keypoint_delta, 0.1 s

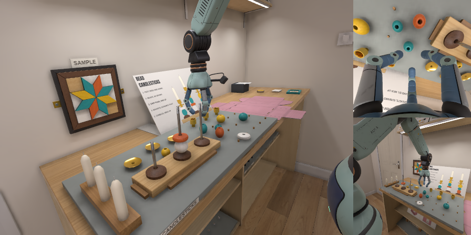R 77 193 652, 0 100 -1, -76 -1 -65, 45, tips 0 -31 147, 26 15 147, -26 15 147. Base. Camera 1109, -3 31 95, 100 9 0

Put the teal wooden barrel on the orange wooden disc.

R508522508496500499504500504i499500500m500500500 B500500500
